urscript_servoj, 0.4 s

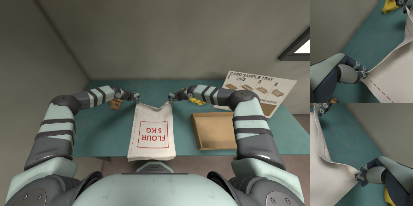R joints 89 26 56 74 25 2 -54, 599 -117 877, -14 14 -98, 94 33 -9, 0, tips 14 44 103, 19 48 107, 3 38 105, -11 38 102. L joints 84 30 67 73 30 5 -61, 602 127 877, -13 -14 -98, -95 31 8, 0, tips 11 -40 103, 18 -42 105, 3 -41 106, -11 -38 102. Torso joints 824. Base. Head 0 55. Camera 131 0 1546, 57 0 -82, 0 -100 0
servoj([1.5522, 0.4591, 0.9851, 1.2841, 0.4304, 0.0291, -0.9407]) # right
rq_move(255) # right
set_thumb([0.014, 0.044, 0.103]) # right
set_index([0.019, 0.048, 0.107]) # right
set_middle([0.003, 0.038, 0.105]) # right
set_ring([-0.011, 0.038, 0.102]) # right
servoj([1.4615, 0.5217, 1.1707, 1.2738, 0.5253, 0.0897, -1.0566]) # left
rq_move(255) # left
set_thumb([0.011, -0.040, 0.103]) # left
set_index([0.018, -0.042, 0.105]) # left
set_middle([0.003, -0.041, 0.106]) # left
set_ring([-0.011, -0.038, 0.102]) # left
set_torso([0.824])
set_base([0.000, 0.000, 0.0000])
set_head([0.0000, 0.9589])

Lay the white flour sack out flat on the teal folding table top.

servoj([1.5590, 0.4684, 0.9858, 1.3053, 0.4315, 0.0415, -0.9377]) # right
set_thumb([0.020, 0.082, 0.075]) # right
set_index([0.014, 0.014, 0.088]) # right
set_middle([0.005, 0.026, 0.096]) # right
servoj([1.4658, 0.5321, 1.1718, 1.2959, 0.5264, 0.1035, -1.0517]) # left
set_thumb([0.020, -0.077, 0.075]) # left
set_index([0.014, -0.015, 0.090]) # left
set_middle([0.005, -0.027, 0.097]) # left
set_ring([-0.011, -0.039, 0.102]) # left
set_base([0.031, 0.000, 0.0010])
